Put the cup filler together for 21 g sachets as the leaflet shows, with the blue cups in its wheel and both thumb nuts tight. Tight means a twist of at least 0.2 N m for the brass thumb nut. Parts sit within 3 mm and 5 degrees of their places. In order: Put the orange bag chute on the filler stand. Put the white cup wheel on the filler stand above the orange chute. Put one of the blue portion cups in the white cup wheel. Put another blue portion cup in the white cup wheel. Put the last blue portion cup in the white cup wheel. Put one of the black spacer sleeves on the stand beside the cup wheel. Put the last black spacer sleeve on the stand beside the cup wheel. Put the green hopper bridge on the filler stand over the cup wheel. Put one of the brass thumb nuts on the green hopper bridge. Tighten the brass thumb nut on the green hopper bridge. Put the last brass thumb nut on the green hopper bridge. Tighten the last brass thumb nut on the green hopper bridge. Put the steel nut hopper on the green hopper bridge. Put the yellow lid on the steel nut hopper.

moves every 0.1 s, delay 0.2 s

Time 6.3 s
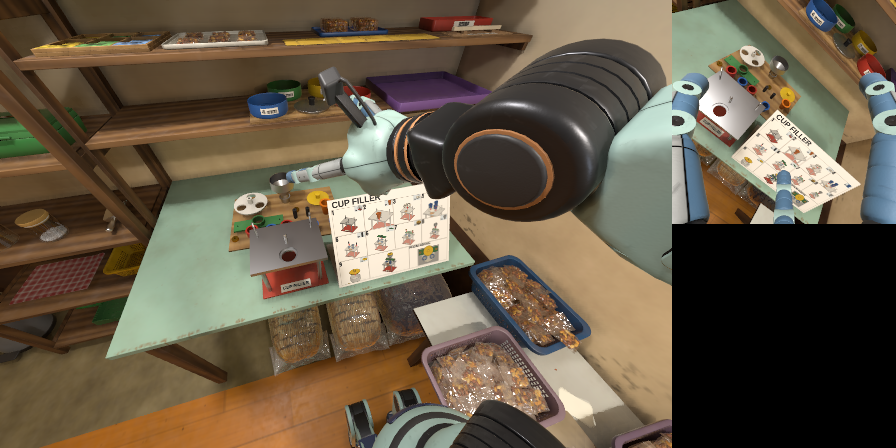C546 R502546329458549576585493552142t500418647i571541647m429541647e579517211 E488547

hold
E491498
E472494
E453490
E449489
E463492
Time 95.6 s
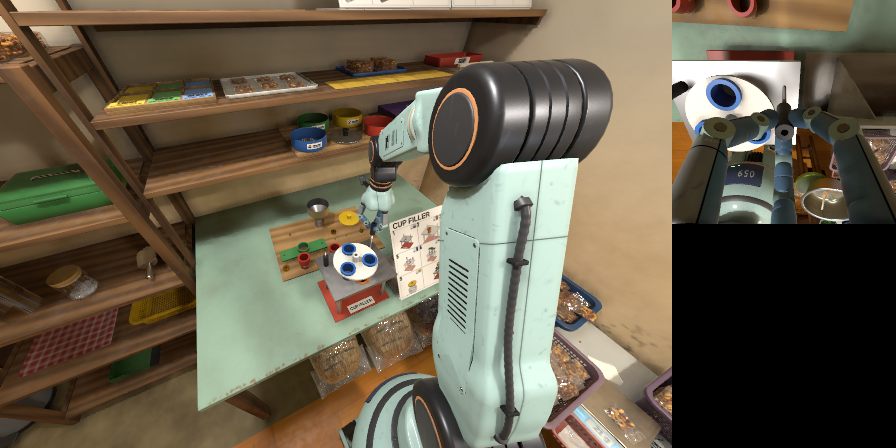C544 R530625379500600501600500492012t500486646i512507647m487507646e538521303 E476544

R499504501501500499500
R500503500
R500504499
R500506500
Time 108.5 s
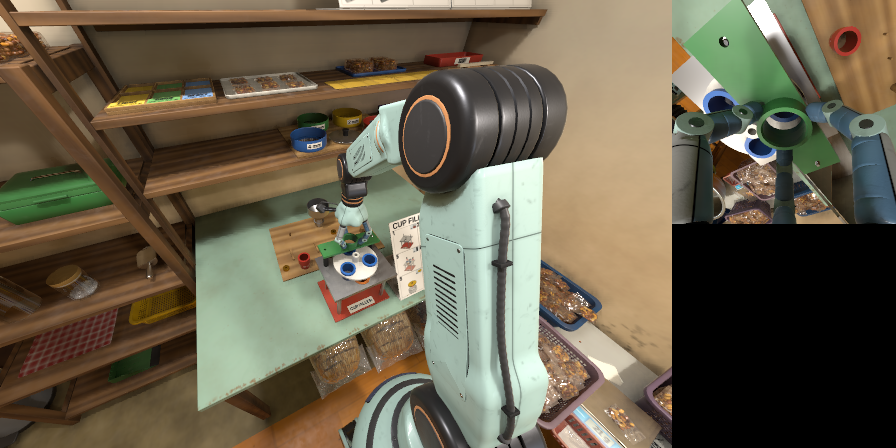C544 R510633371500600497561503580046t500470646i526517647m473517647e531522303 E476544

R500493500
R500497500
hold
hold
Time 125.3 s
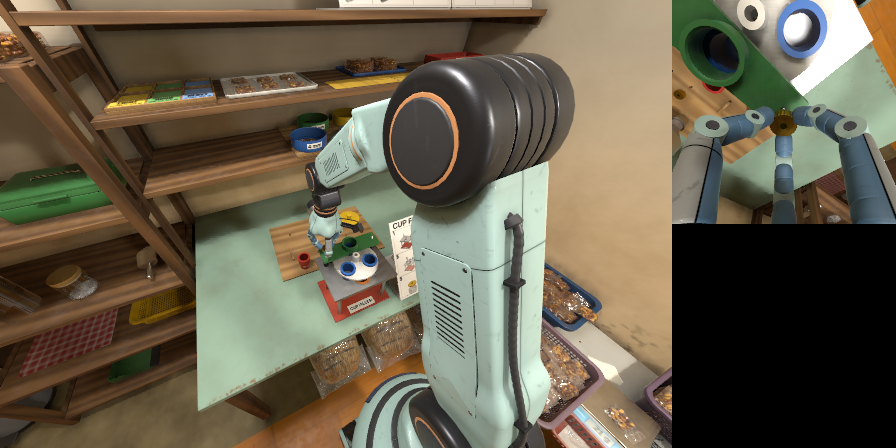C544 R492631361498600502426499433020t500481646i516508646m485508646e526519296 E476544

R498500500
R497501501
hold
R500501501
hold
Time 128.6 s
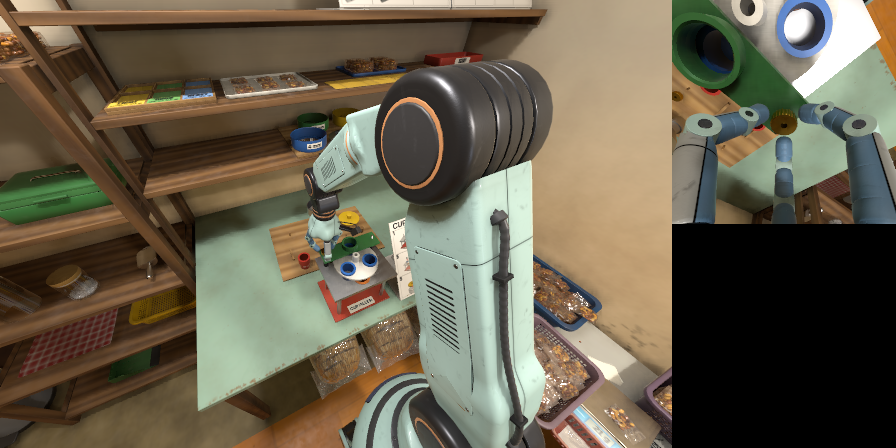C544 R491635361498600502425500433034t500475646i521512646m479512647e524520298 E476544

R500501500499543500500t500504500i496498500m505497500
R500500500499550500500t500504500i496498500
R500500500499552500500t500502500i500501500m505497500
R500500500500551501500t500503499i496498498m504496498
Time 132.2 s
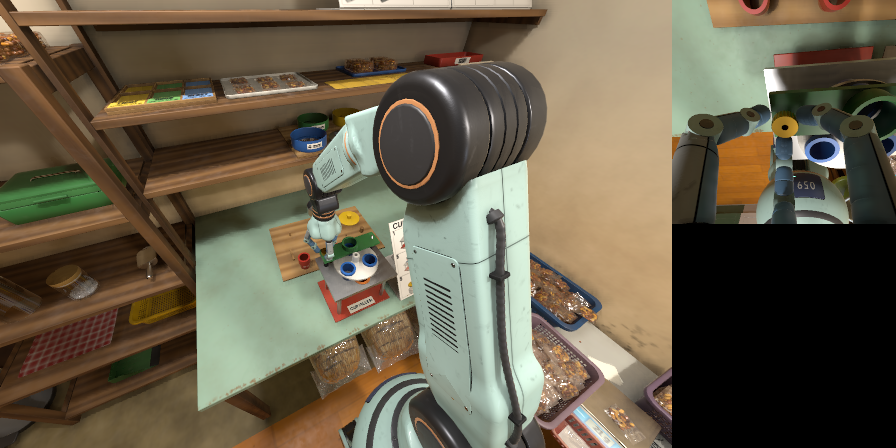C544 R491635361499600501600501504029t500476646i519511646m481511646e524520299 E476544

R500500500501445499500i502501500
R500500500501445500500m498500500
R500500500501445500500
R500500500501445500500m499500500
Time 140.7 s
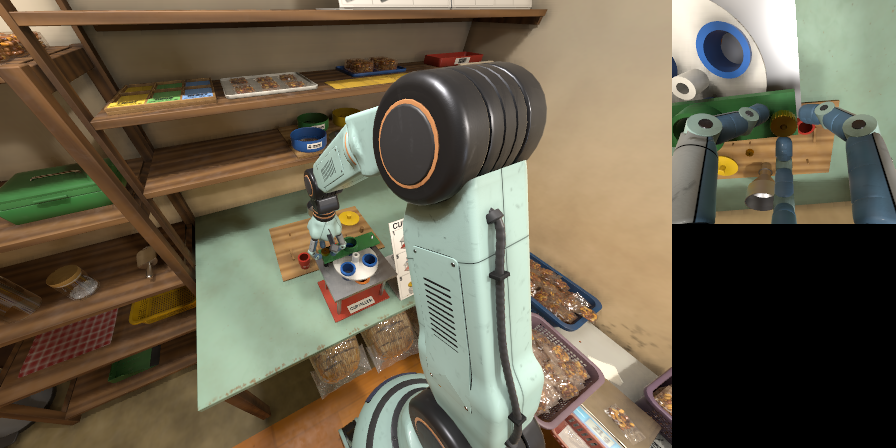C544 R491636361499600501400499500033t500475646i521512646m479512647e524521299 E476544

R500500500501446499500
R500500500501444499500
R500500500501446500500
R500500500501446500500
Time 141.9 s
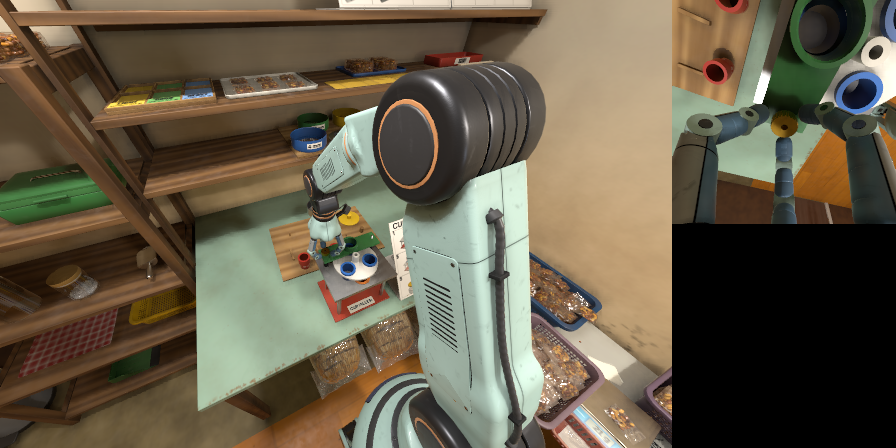C544 R491636361499600501527502404033t500475646i521512646m479512647e524521299 E476544

R500500500500504500500
R499500500500511500500t500505500m504497500
R499500500500528500500t500505500i496498500m504497500
R500500500499545501500t500505500i501500500m504497500
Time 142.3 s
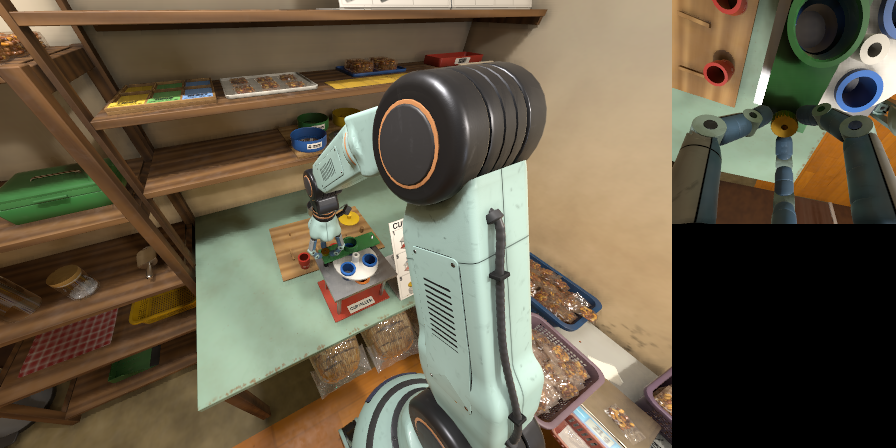C544 R491636361499600501519502402026t500480647i518511647m482510647e524521299 E476544

R500500500499553501500t500501500i499500500m501500500
R500500500499554500500t500505498i493496497m507496497
R500500499499554500500t500509495i486492493m512493493
R500500499499554501500t500514493i482490491m515491491
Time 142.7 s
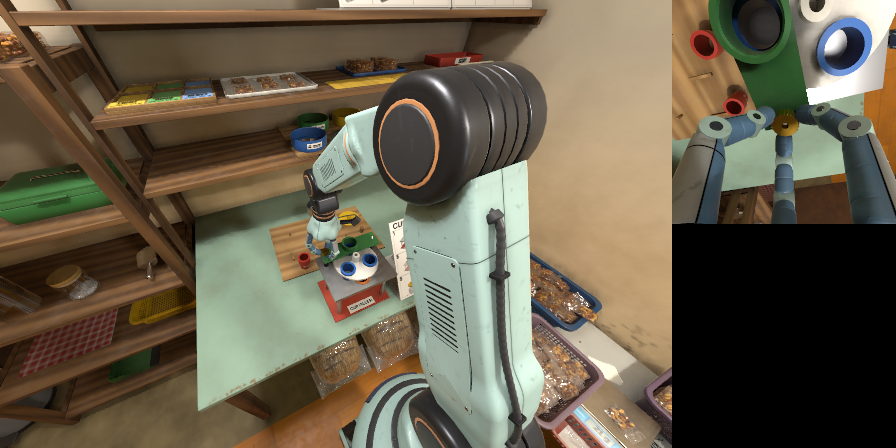C544 R491636361499600501447501415023t500481647i518510647m484509647e524521299 E476544

R500500499499555501500i484491491
R500500499499554500500m514493492
R500500499499553500500i485491492
R499499499499554501500
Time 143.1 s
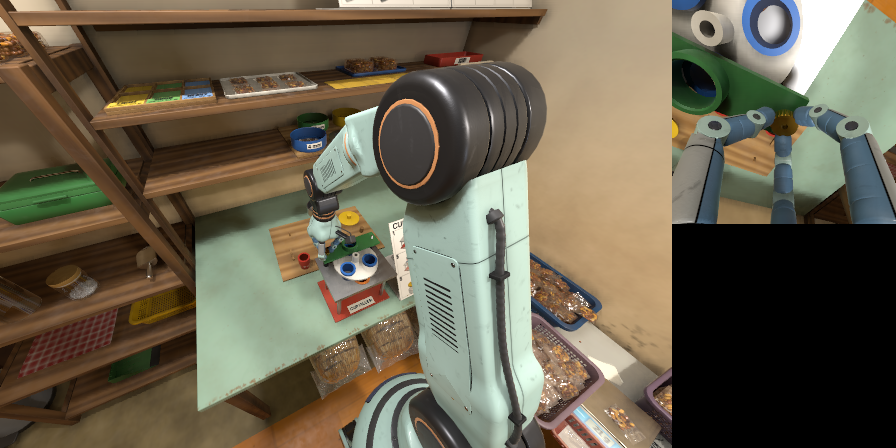C544 R491636361499600502402499482020t500482646i516510646m485507646e524521299 E476544

R499499499499554501500
R499500499499555501500
R499500499499555501500
R498499499499554501500
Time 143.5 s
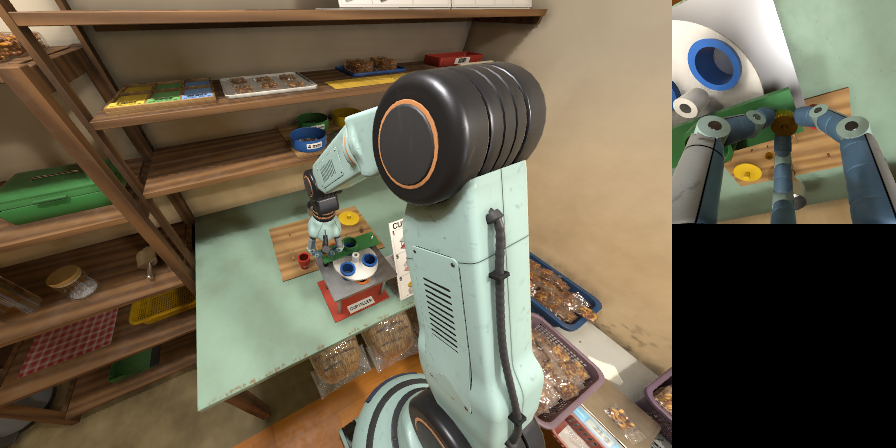C544 R491636361499600502420498560020t500482646i516509646m485507646e524521299 E476544

R498500500499555500500
R498500500499554500500i487490492m515494492
R498499500499555501500
R498500500500555501500
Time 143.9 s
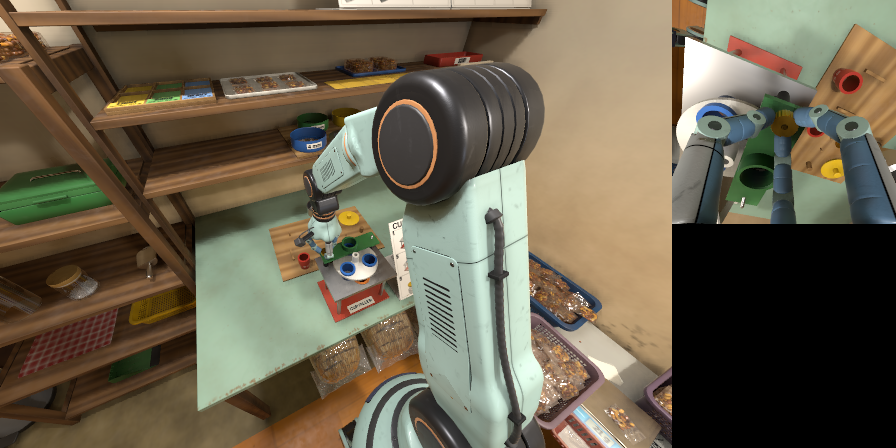C544 R491636361499600501489499599020t500482646i516510646m485507646e524521299 E476544

R498500500500554501500
R498499501500555501500
R498500501499554501500
R498500501499555501500
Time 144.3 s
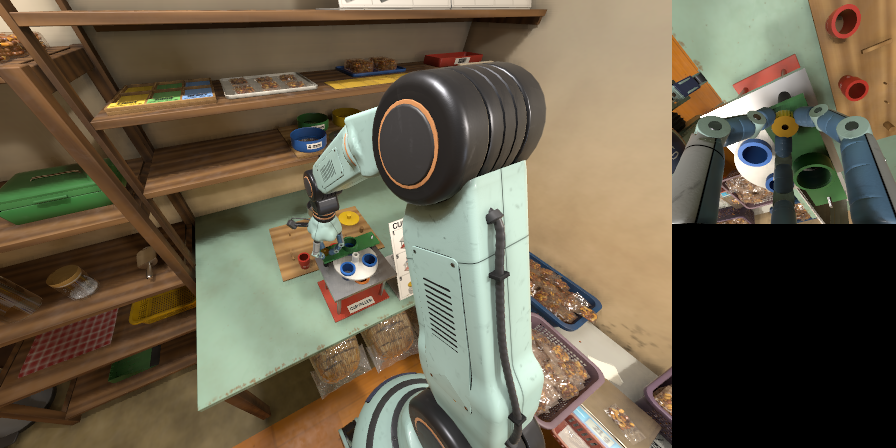C544 R491636361499600501566500575020t500482646i516510646m485508646e524521299 E476544

R498499502499555501500
R499500502500554500500
R499500502500555500500
R499499502500555501500
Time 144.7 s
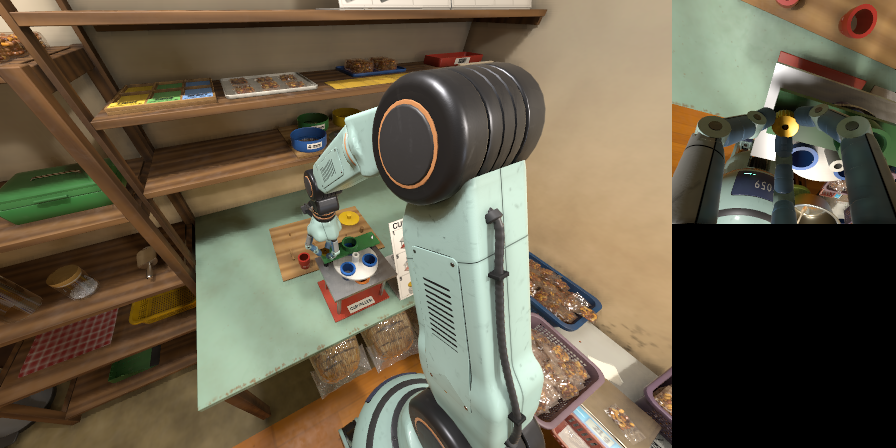C544 R491636361499600501600501503020t500483646i517510646m485508646e524521299 E476544

R500500502499555501500i486489492
R500500501499552500500
R500500501500532500500
R500500501500511500500
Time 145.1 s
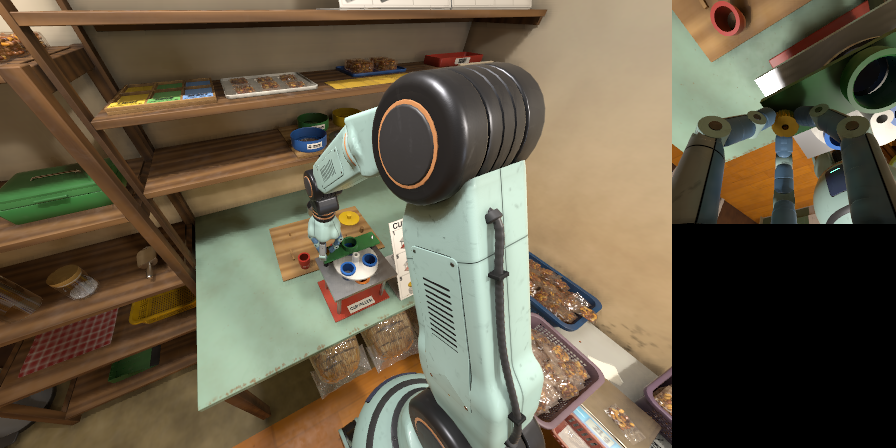C544 R491636361499600501571502429020t500483646i517509646m486508646e524521299 E476544

hold
hold
R501499501501496500500t500509495i489492494m510495495
R501500501501489500500t500503499i496497499m504498499
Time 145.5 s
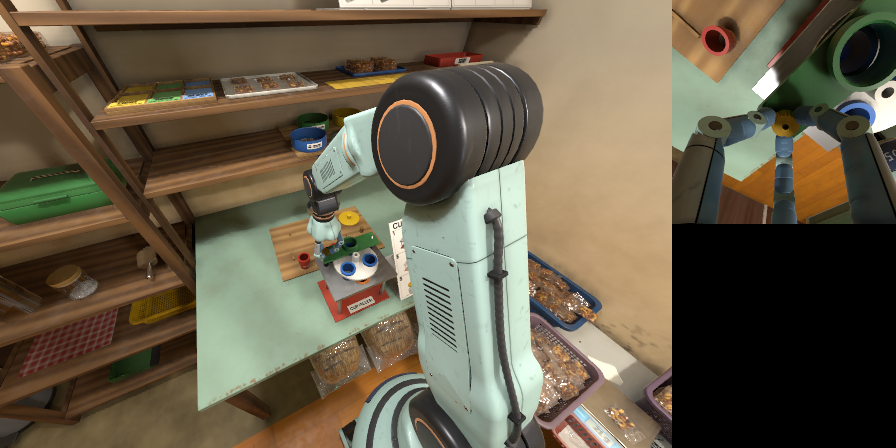C544 R491636361499600501563501422020t500483646i517509646m486508646e524521299 E476544

R500500501500471500500t500499500i501500500m499501500
R500500501500454500500t500497500i503501500m498502500
R500500501501446500500t500495500i505502500m497503500
R500500500501446500500
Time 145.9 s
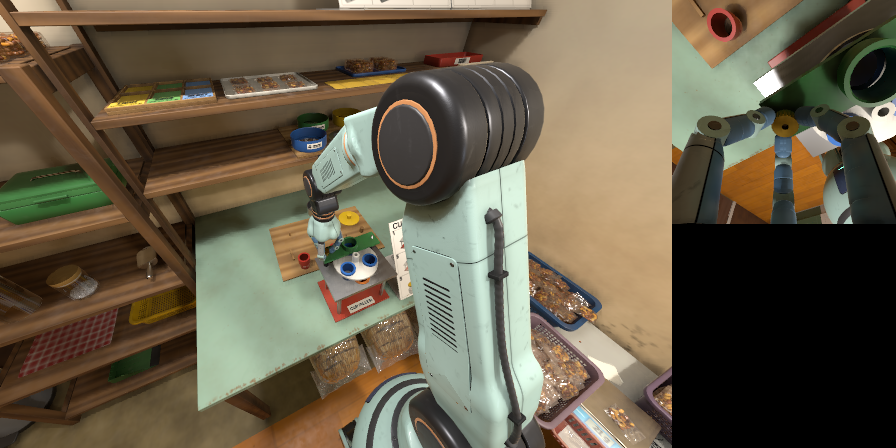C544 R491636361499600501589502455024t500481646i518511647m483509646e524521299 E476544

R500500500501446500500i502501500m499502499
R500500500501447500500t500498500
R500500500501446500500m498501500
R500500500501446499500
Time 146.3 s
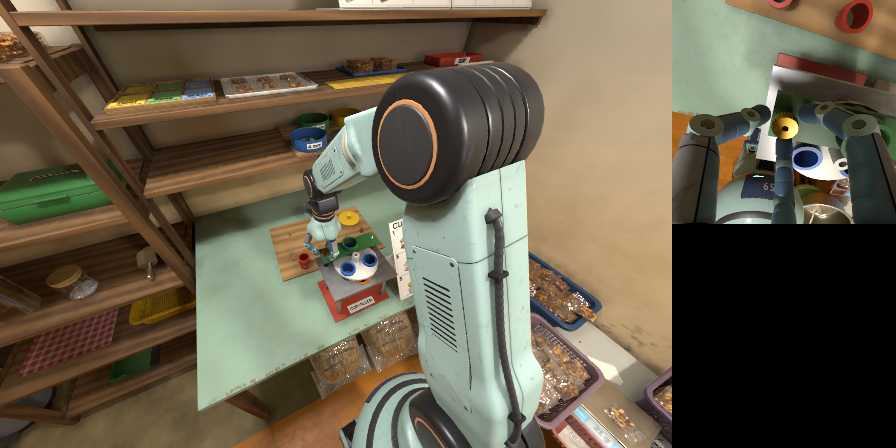C544 R491636361498600501594501535031t500477646i521512646m481511646e524521299 E476544

R501500500501445499500
R500500500501445500500
R500500500501445500500
R500500500501446499500m499501500
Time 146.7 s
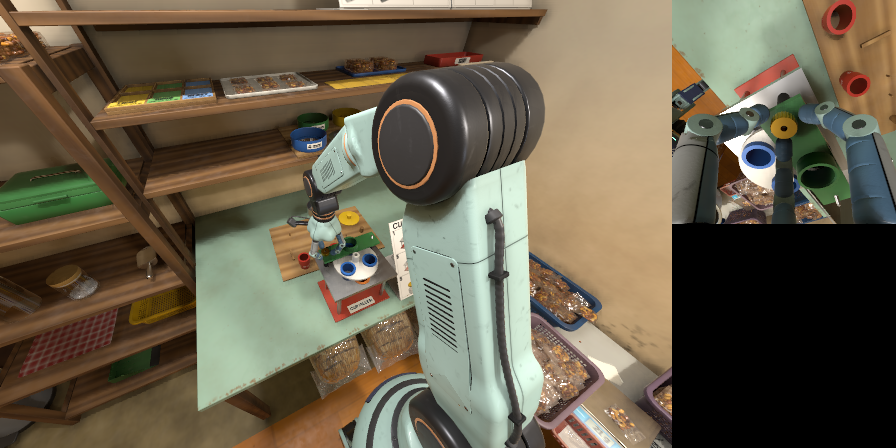C544 R491636361499600502538499593033t500476646i521512646m480512646e524521299 E476544

R500500500501445499500t500499500
R500500500500444500500
R500500500500445500500
R500500500501445499500
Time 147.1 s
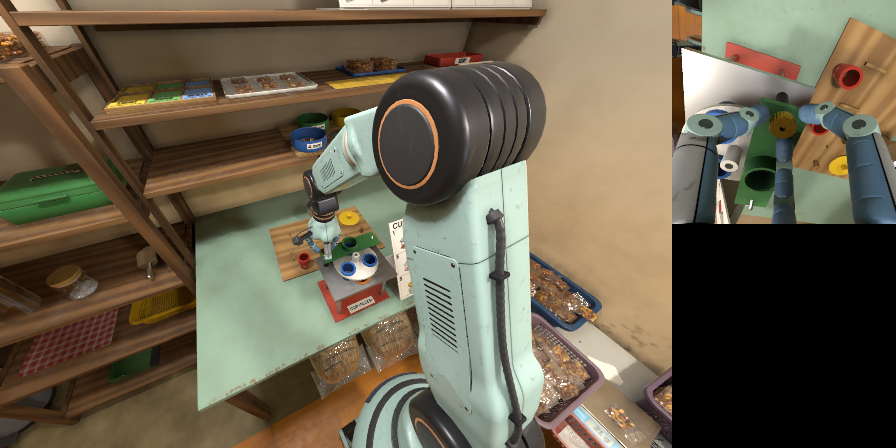C544 R491636361498600501458498591034t500475646i521512646m479513646e524521299 E476544

R500500500501446499500
R500500500501445500500
R500500501501445500500
R500500500501446499500
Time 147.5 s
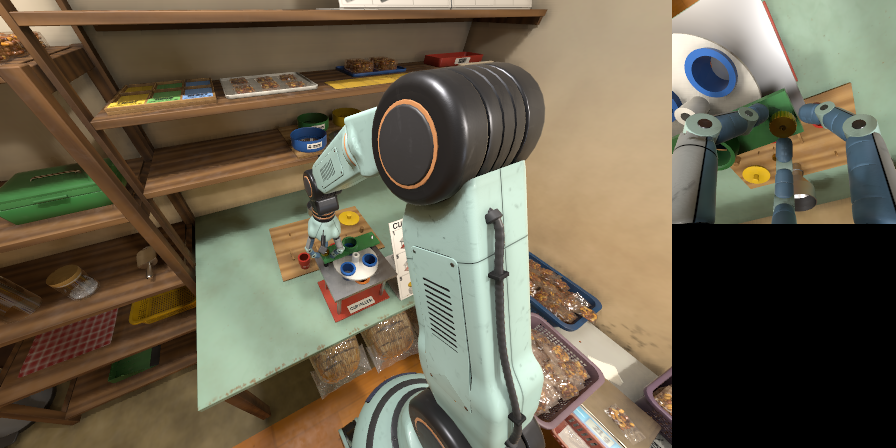C544 R491636361498600501405498530034t500475646i521512646m479513646e524521299 E476544

R500500500501445499500
R500500500501446500500
R500500500501445500500
R500500500501445499500
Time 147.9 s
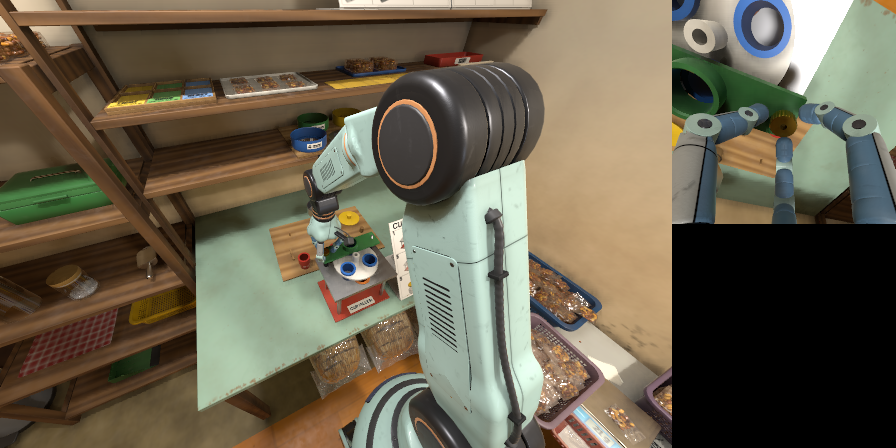C544 R491636361498600501413499450034t500475646i521512646m479513646e524521299 E476544

R500500500501445499500
R500500500501446500500
R500500500501445500500
R500500500501450500500
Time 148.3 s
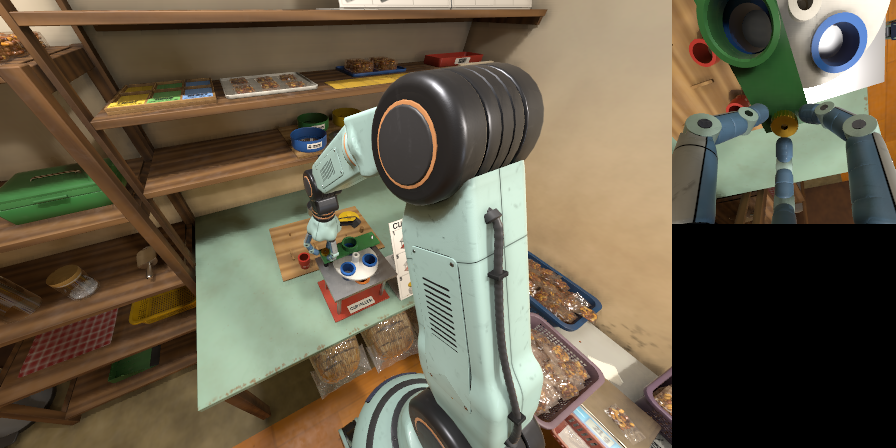C544 R491636361499600501479501402034t500475646i521512646m479513646e524521299 E476544

R500500500501469500500
R500500500500490500500
R500500500500498500500
hold
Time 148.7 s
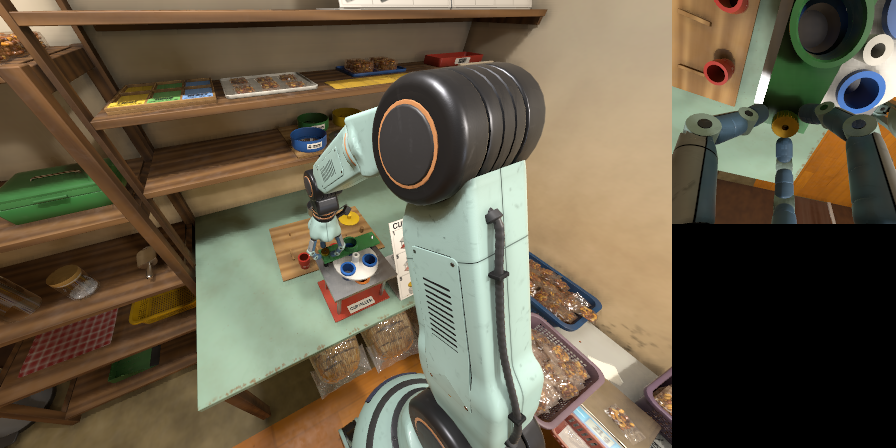C544 R491636361498600501527502404034t500475646i521512646m479513646e524521299 E476544

R500500500500501500500t500505500i496498500m503498500
R500499500500504500500
R500499500500511500500t500505500i496498500
R500500500500528500500t500505500i496498500m503498500
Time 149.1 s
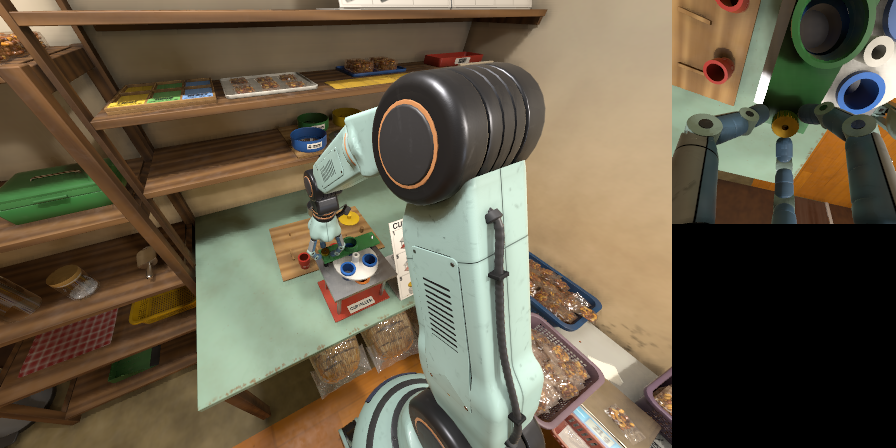C544 R491636361498600501525502403029t500478646i519511646m480512646e524521299 E476544

R500500500499545500500t500505500i496497500m503498500
R500500500499553500500t500499500i500500499m503498501
R500500500499554500500i499501499m503498500
R499500499499555501500t500504499i494499498m502498499
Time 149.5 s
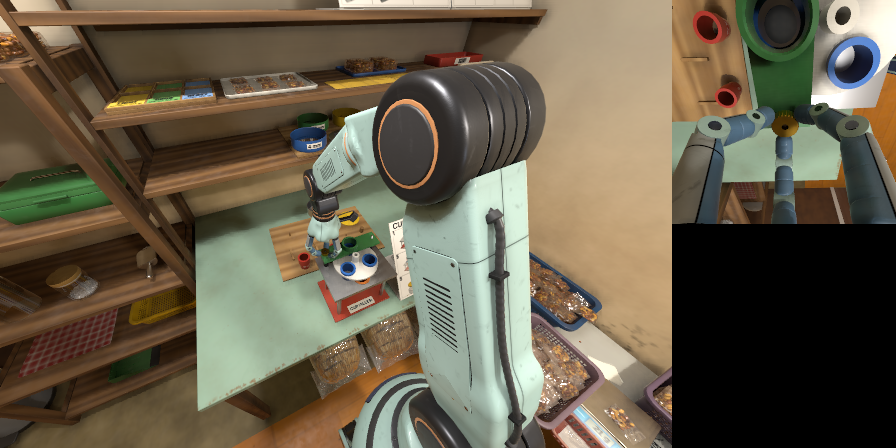C544 R491636361499600502467501406024t500481647i519509647m483510647e524521299 E476544

R499501500499554501500t500510496i487494495m508494495
R500501500499555500500t500515494i483491492m514491492
R500500500499555500500t500516493i483490491m515492492
R500500500499555501500
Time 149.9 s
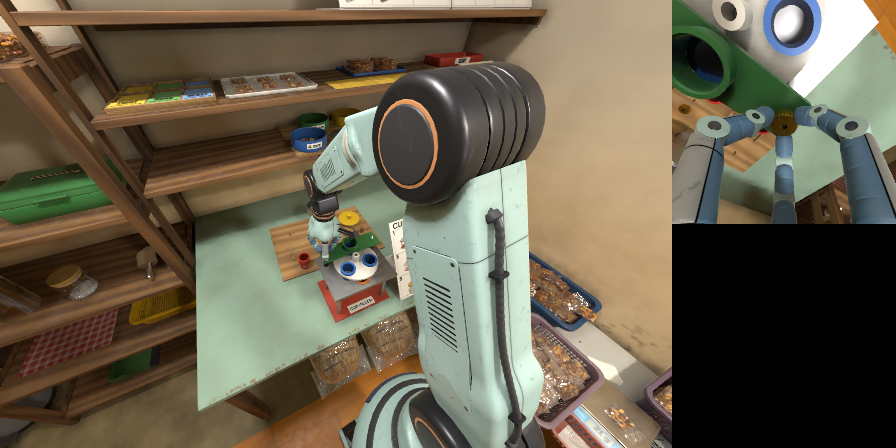C544 R491636361499600501408499461021t500481647i516510646m485509646e524521299 E476544

R500500500499554501500
R499500499499555500500i484489491
R499500499499554500500
R499500500499555501500
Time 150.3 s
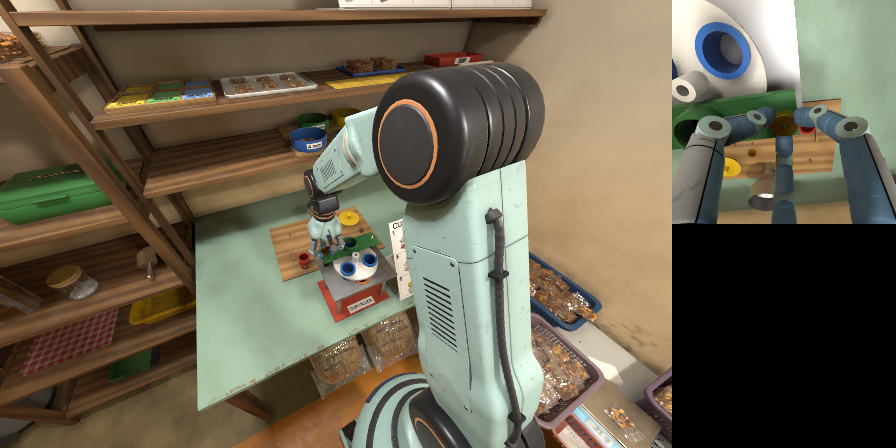C544 R491636361499600501409499541020t500482647i516510646m485509646e524521299 E476544

R499500500499555501500
R499500500500556501500
R498500500500554500500
R498500500499554501500
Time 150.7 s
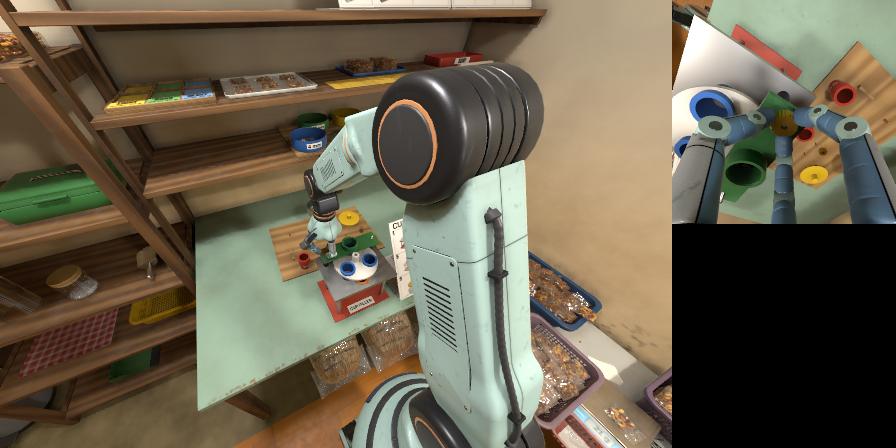C544 R491636361499600501470498595020t500482647i516509646m485509646e524521299 E476544

R498500500499554501500
R498500501499554501500
R498500501500556500500
R498500501500554500500i484488491m515494493
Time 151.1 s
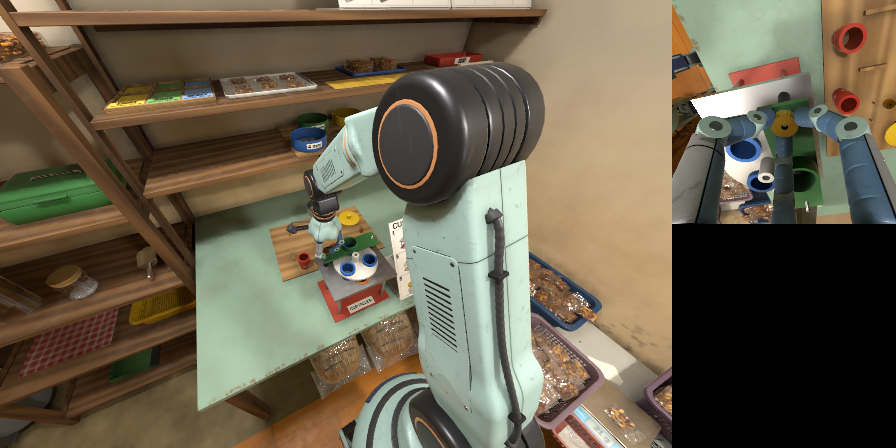C544 R491636361499600501550500587020t500482647i516510646m485509646e524521299 E476544

R499500501500555501500
R499500501499555501500
R499500502499554501500
R499500502500554500500
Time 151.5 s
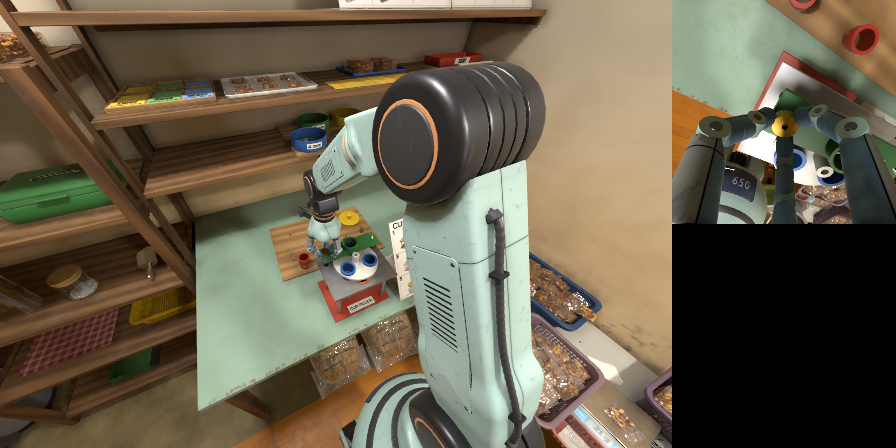C544 R491636361499600501598501522020t500483646i516510647m485510646e524521299 E476544

R500500501500556500500
R500501501499554501500
R500501501499551501500
R500500501500532500500
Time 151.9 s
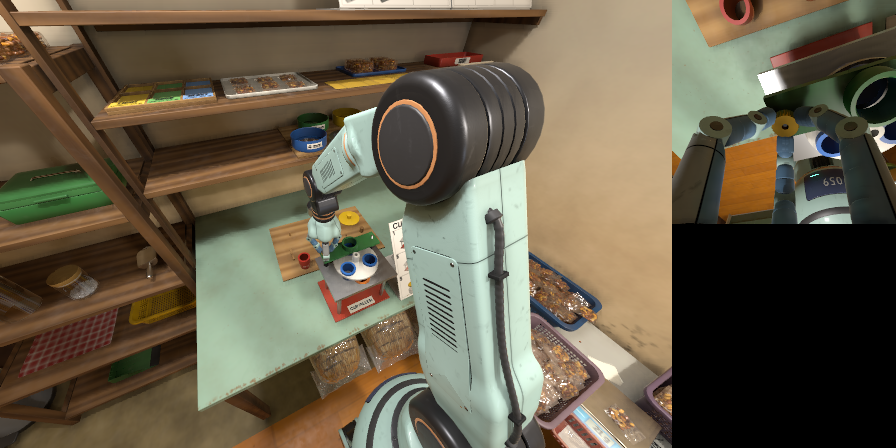C544 R491636361499600501582502443020t500483646i516510647m485510646e524521299 E476544

R500500501500510500500
hold
Rt500511495i485489492m511494495
Rt500507497i491493495m506497497
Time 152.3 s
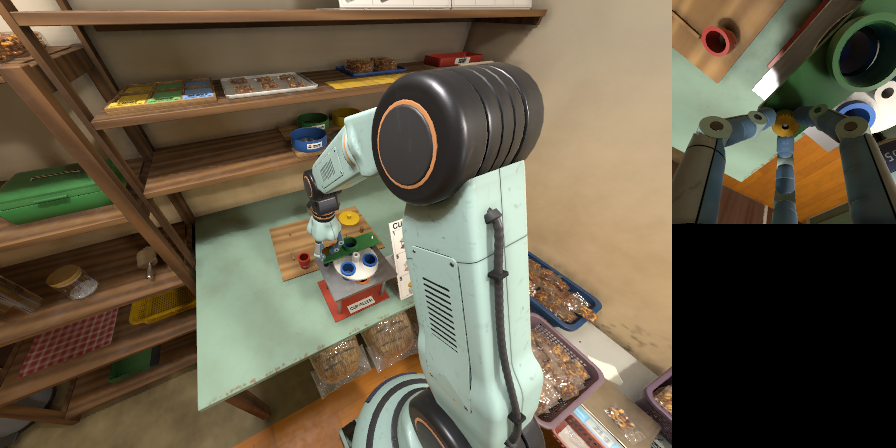C544 R491636361499600501563502422020t500483646i516510647m485510646e524521299 E476544

R500501501500496500500t500502499i497497499m502499499
R500501501500489500500t500499500i501500500m499500500
R500500500501472500500t500497500i503501500m498501500
R500501500501455500500t500495500i505502500m497503500
R500501500501447500500t500493500i505502500m495503500
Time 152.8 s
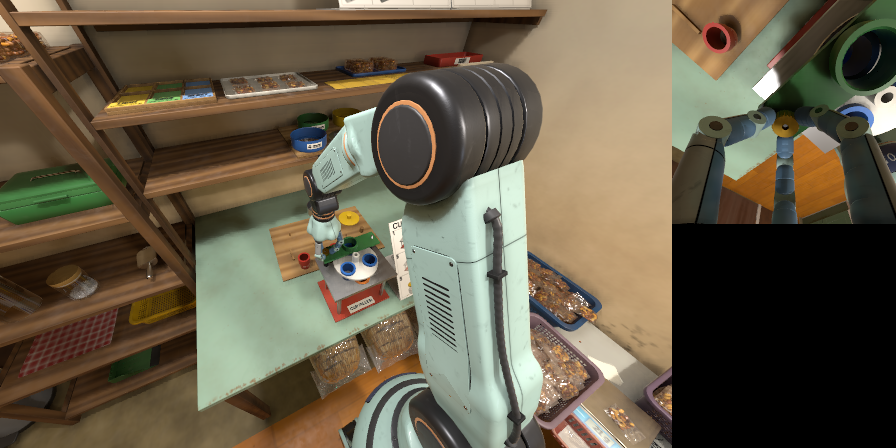C544 R491636361499600501573502431023t500482647i517511647m483510646e524521299 E476544

R500500500501446500500t500495500m496502500
R500499500501445499500i501500500m497500500
R501500500501445499500
R500500500501445500500
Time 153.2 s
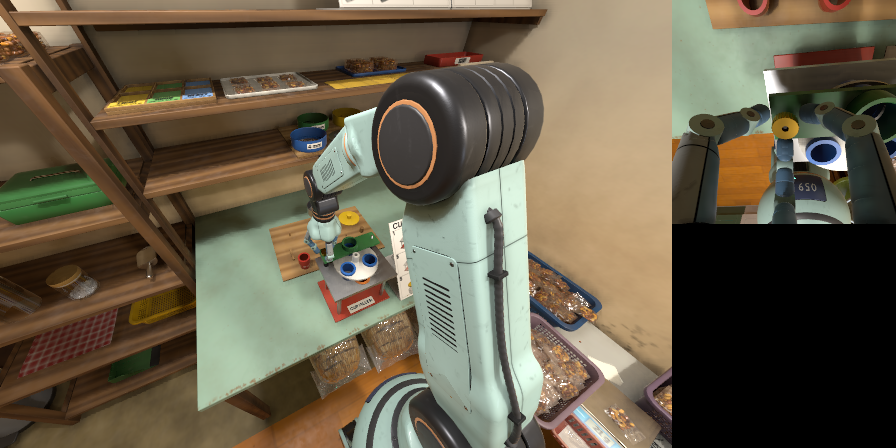C544 R491636361498600501600501503035t500475647i522513647m479513646e524521299 E476544

R500500500501445500500
R500500500501446500500
R500500500500446499500
R500500500501446499500
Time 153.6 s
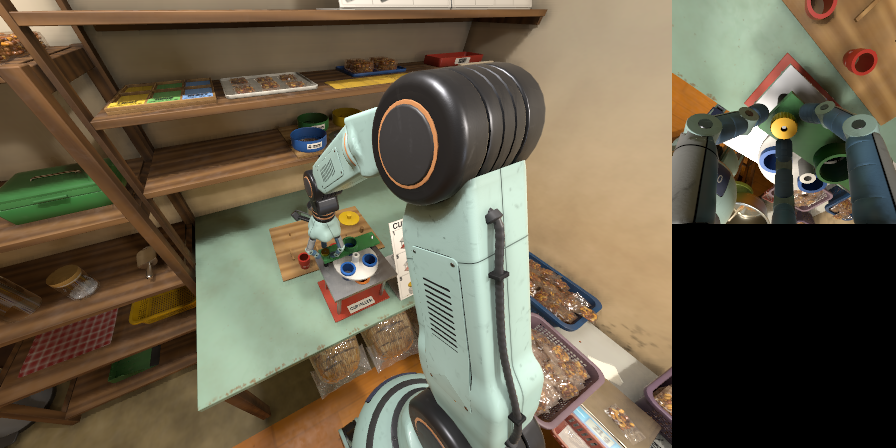C544 R491636361498600502565500576035t500475647i522513647m478512646e524521299 E476544

R500500500501445500500
R500500500501446500500
R500500500501445499500
R500500500501445499500
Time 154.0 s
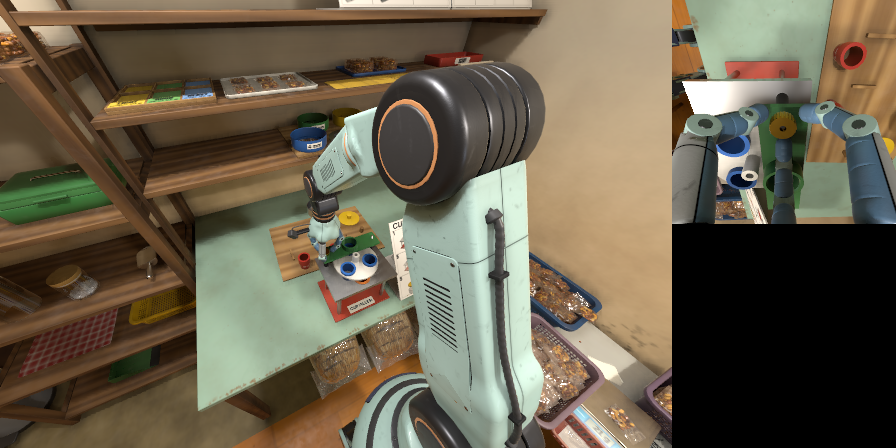C544 R491636361498600502488498599035t500475647i522513647m478512646e524521299 E476544

R500500500500445499500
R500500500500445499500
R500500500501445500500
R500500500501445500500
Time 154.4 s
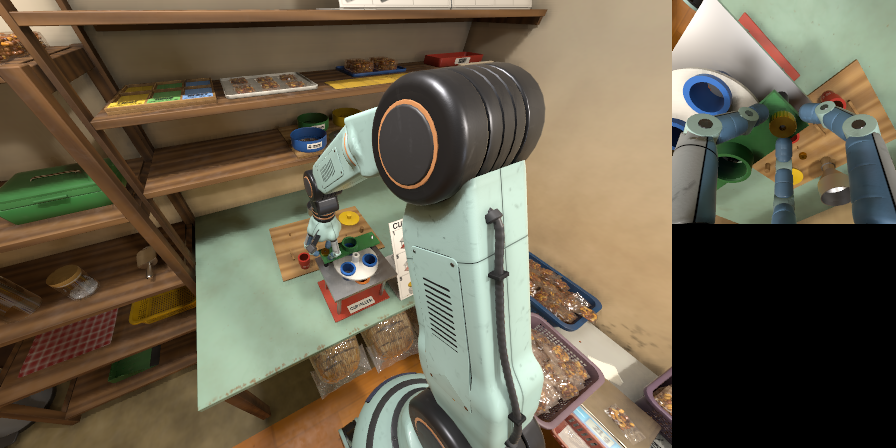C544 R491636361499600501419498558035t500475647i522513647m478512646e524521299 E476544

R500500500501446499500
R500500500501445499500
R500500500501446500500
R500500500501445500500
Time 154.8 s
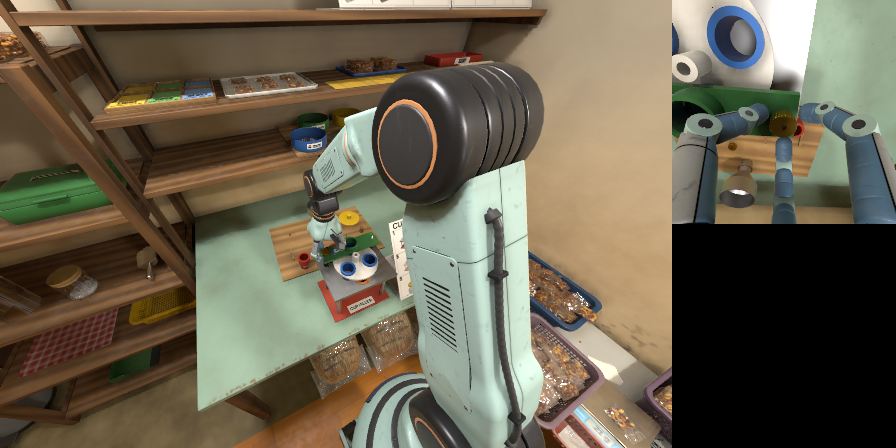C544 R491636361499600501402499479035t500475647i522513647m478512646e524521299 E476544

R500500500501445500500
R500500500501445499500
R500500500501445499500
R500500500501446500500
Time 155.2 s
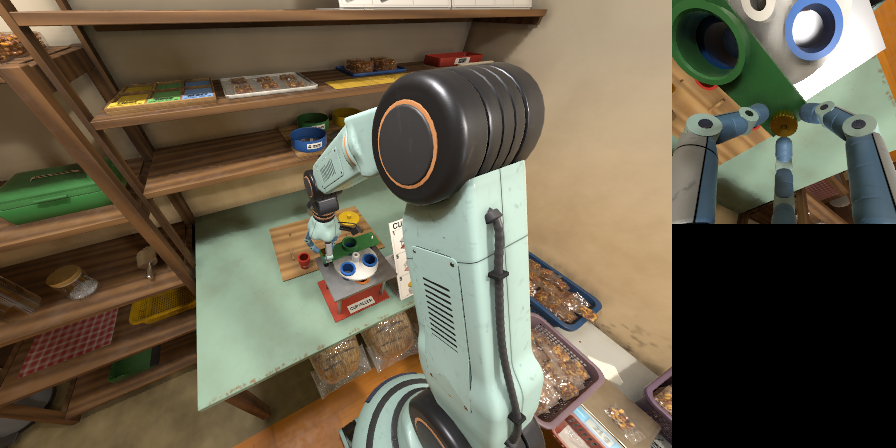C544 R491636361498600501449500414035t500475647i522513647m478512646e524521299 E476544

R500500500501449500500
R500500500501468500500
hold
hold
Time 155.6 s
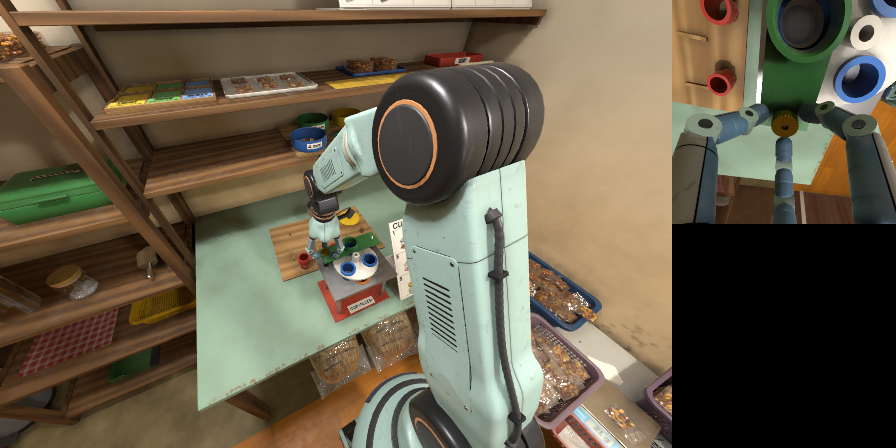C544 R491636361499600501522502403035t500475647i522513647m478512646e524521299 E476544

hold
R500500500500504500500t500505500i495497500m504498500
R500500500500511500500
R500500500499528500500t500505500i495497500m504498500
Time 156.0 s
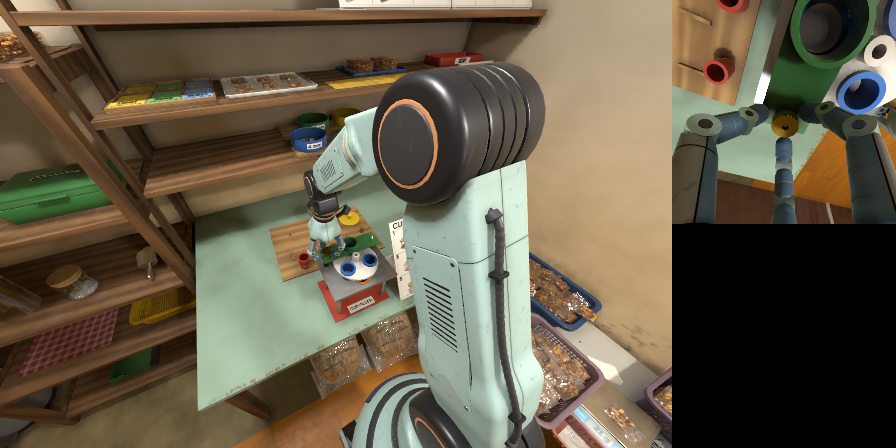C544 R491636361498600502525502403034t500475647i522513647m478512646e524521299 E476544

R500500500499545500500t500505500m504498500
R500500501499553500500t500505500i499500499m504498500
R500500500499554501500t500501500m504498500
R500500499499555501500t500500499m504497500
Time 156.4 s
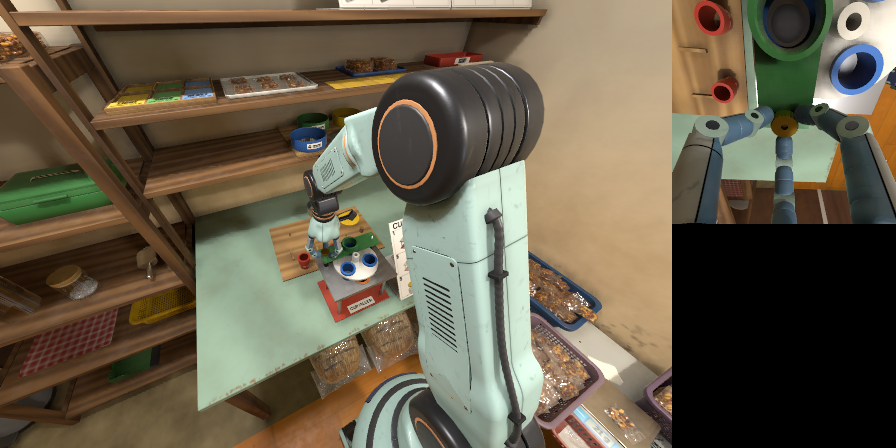C544 R491636361499600502476501403024t500481647i518510647m483510647e524521299 E476544

R500500499499555500500t500508497i489495496m507495497
R500500500499554500500t500515493i482490491m514491491
R500500500499555500500t500521490i477487487m520486486
R500500500499555501500i479488488
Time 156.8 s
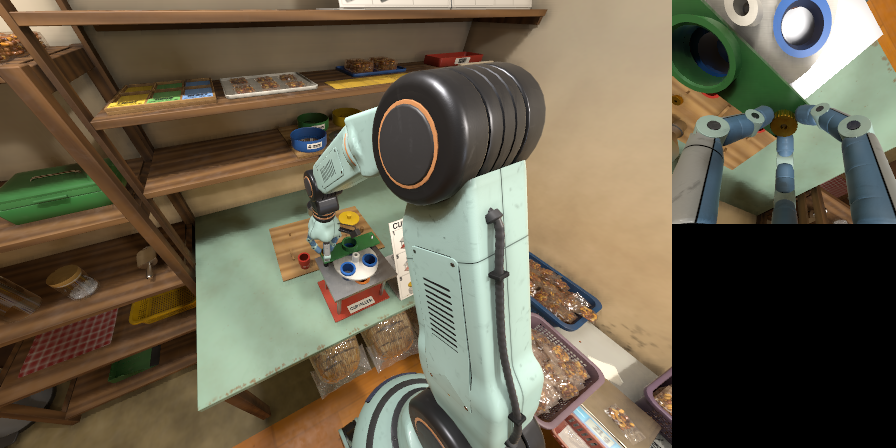C544 R491636361499600502412500452021t500481647i517509646m486510647e524521299 E476544

R500500500499555501500m518486487
R500500500499555501500t500519491
R500500500499555500500i480487488m518485487
R499500500499555500500
